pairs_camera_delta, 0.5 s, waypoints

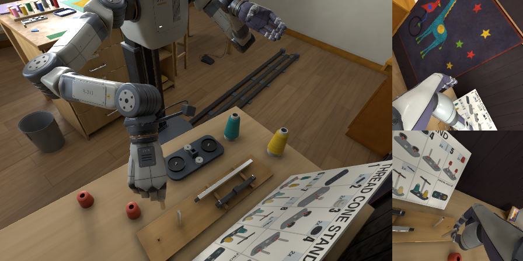R -84 149 503, -1 74 67, 20 66 -73, 1, tips 15 35 124, 16 56 125, 6 45 63, -10 42 56, -22 42 51. L 219 -336 675, -4 74 -67, -97 -19 -15, 96, tips 15 12 123, 21 -106 124, 4 -106 125, -13 -107 122, -28 -104 102. Base. Camera 601, 2 -69 -73

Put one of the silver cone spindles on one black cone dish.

R: position x=+20 y=-73 z=+97 rotation rx=+0.2 ry=-3.0 rz=-2.9 grip=-1 thumb thumb_x=+1 thumb_y=+14 thumb_z=-5 index index_x=+2 index_y=-12 index_z=-5 middle middle_x=+0 middle_y=+0 middle_z=+0 ring ring_x=+0 ring_y=+0 ring_z=+0 little little_x=+1 little_y=-1 little_z=+0 | L: position x=+0 y=+0 z=+0 rotation rx=-0.1 ry=-0.1 rz=+0.1 | base forward=+0 left=+1 turn_left=+0.0
